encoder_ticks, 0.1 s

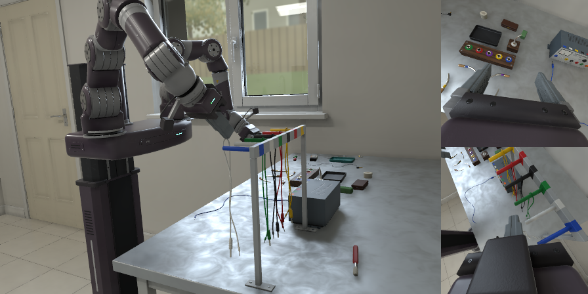R joints 26 33 13 83 -131 -67 58, 526 -242 1124, 24 66 -72, 94 -34 0, 0. L joints 58 -2 81 95 123 49 9, 354 396 961, 79 8 -61, 13 -99 3, 94. Torso joints 782. Base. Camera 958 -1003 1243, -50 85 -18, 86 50 -6
2342,2422,2192,2987,555,1282,2703,0,2709,2022,2964,3130,3453,2601,2154,94,782,0,0,2048

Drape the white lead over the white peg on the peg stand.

2345,2426,2184,2976,551,1266,2714,0,2709,2022,2964,3130,3453,2601,2154,94,782,0,0,2048
